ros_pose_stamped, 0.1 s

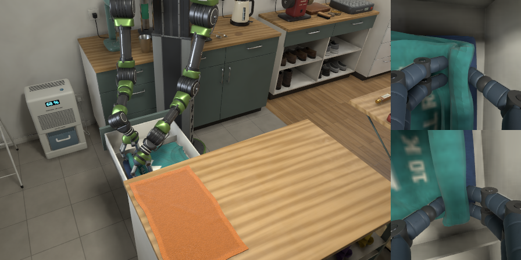R 527 -71 694, 27 -4 -96, 60 -77 20, 19, tips 0 -18 145, 12 18 146, -12 18 146. L 670 58 694, 41 8 -91, 58 -79 19, 19, tips 0 19 144, 12 -17 145, -12 -17 145. Base. Camera 1693 548 1901, -77 -17 -62, -23 97 2
right_pose: {position: {x: 0.5269, y: -0.0710, z: 0.6939}, orientation: {x: 0.934, y: 0.331, z: 0.123, w: 0.065}}
right_gripper: {position: 0.0188}
right_thumb: {thumb_x: 0.0000, thumb_y: -0.0179, thumb_z: 0.1449}
right_index: {index_x: 0.0115, index_y: 0.0180, index_z: 0.1465}
right_middle: {middle_x: -0.0115, middle_y: 0.0180, middle_z: 0.1462}
left_pose: {position: {x: 0.6702, y: 0.0578, z: 0.6937}, orientation: {x: 0.923, y: 0.319, z: 0.213, w: 0.028}}
left_gripper: {position: 0.0186}
left_thumb: {thumb_x: 0.0000, thumb_y: 0.0186, thumb_z: 0.1441}
left_index: {index_x: 0.0115, index_y: -0.0174, index_z: 0.1454}
left_middle: {middle_x: -0.0115, middle_y: -0.0168, middle_z: 0.1453}
base: {forward: 0.0000, left: 0.0000, turn_left: 0.000}

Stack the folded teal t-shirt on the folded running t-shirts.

right_pose: {position: {x: 0.5246, y: -0.0688, z: 0.6995}, orientation: {x: 0.928, y: 0.321, z: 0.142, w: 0.123}}
right_gripper: {position: 0.0388}
right_thumb: {thumb_x: 0.0000, thumb_y: -0.0321, thumb_z: 0.1457}
right_index: {index_x: 0.0115, index_y: 0.0270, index_z: 0.1468}
right_middle: {middle_x: -0.0115, middle_y: 0.0260, middle_z: 0.1466}
left_pose: {position: {x: 0.6679, y: 0.0601, z: 0.6990}, orientation: {x: 0.919, y: 0.307, z: 0.232, w: 0.085}}
left_gripper: {position: 0.0394}
left_thumb: {thumb_x: 0.0000, thumb_y: 0.0287, thumb_z: 0.1459}
left_index: {index_x: 0.0115, index_y: -0.0267, index_z: 0.1466}
left_middle: {middle_x: -0.0115, middle_y: -0.0320, middle_z: 0.1473}
base: {forward: -0.0001, left: -0.0001, turn_left: 0.000}
